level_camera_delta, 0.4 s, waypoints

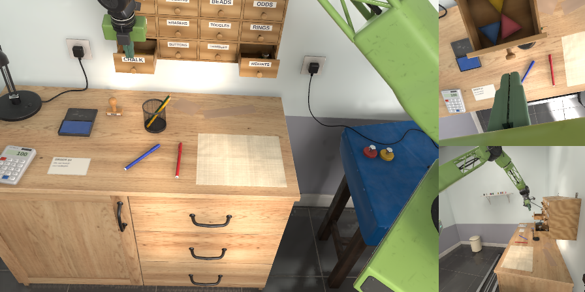R -223 649 983, -1 97 24, 100 0 1, 0. Camera 1764, 5 72 70, 100 -6 0

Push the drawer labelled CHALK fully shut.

R500560490495500500501
